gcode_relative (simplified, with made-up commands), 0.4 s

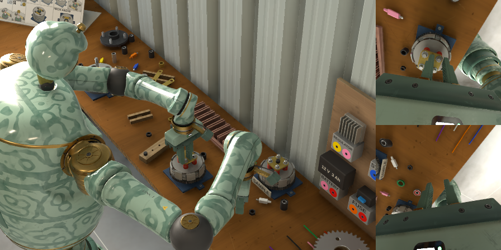R 401 -403 151, -1 0 -100, -71 -71 0, 26. L 416 -118 96, 0 0 -100, -99 -12 0, 20. Base. Camera -287 -1234 1363, 41 64 -65, 82 -57 -4

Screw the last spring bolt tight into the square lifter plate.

T2 G91 G1 X0.1 Y0.0 Z0.3 A0.1 B0.0 C33.7 S19.5
